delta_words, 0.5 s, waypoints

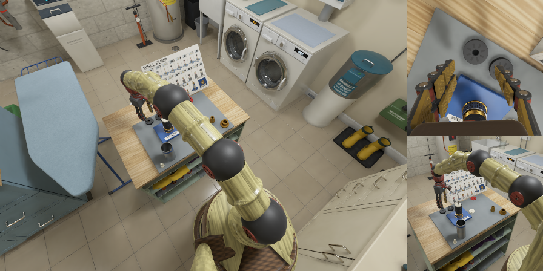R -344 826 618, 1 100 0, 38 0 93, 65. Camera 1732, 0 87 49, 100 -1 0

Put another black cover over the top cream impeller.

R left 15 down 58 away 8 ccw 2 tipleft 1
